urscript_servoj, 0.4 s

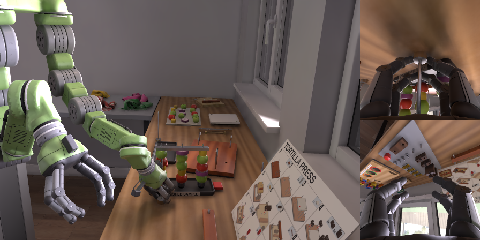R joints 44 -27 56 105 151 114 44, 425 -483 245, 57 -36 -74, 54 84 1, 53, tips 18 -35 146, 18 34 146, -18 34 146, -18 -34 146. L joints -45 20 32 36 112 112 151, 529 -58 26, 32 43 -85, -80 60 0, 24, tips 18 20 146, 18 -20 146, -18 -6 142, -18 6 142. Torso joints 737. Base. Camera 620 -1003 585, -4 96 -29, 100 5 2
servoj([0.7706, -0.4732, 0.9829, 1.8393, 2.6282, 1.9869, 0.7736]) # right
rq_move(148) # right
set_thumb([0.018, -0.035, 0.146]) # right
set_index([0.018, 0.034, 0.146]) # right
set_middle([-0.018, 0.034, 0.146]) # right
set_ring([-0.018, -0.034, 0.146]) # right
servoj([-0.7772, 0.3498, 0.5543, 0.6224, 1.9475, 1.9553, 2.6408]) # left
rq_move(207) # left
set_thumb([0.018, 0.020, 0.146]) # left
set_index([0.018, -0.020, 0.146]) # left
set_middle([-0.018, -0.006, 0.142]) # left
set_ring([-0.018, 0.006, 0.142]) # left
set_torso([0.737])
set_base([0.000, 0.000, 0.0000])

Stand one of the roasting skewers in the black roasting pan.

rq_move(147) # right
set_index([0.018, 0.035, 0.146]) # right
set_middle([-0.018, 0.035, 0.146]) # right
set_ring([-0.018, -0.035, 0.146]) # right
servoj([-0.7771, 0.2664, 0.7773, 0.6623, 1.8084, 2.1845, 2.4163]) # left
rq_move(237) # left
set_thumb([0.018, 0.006, 0.141]) # left
set_index([0.018, 0.000, 0.139]) # left
set_middle([-0.018, -0.001, 0.140]) # left
set_ring([-0.018, 0.001, 0.140]) # left
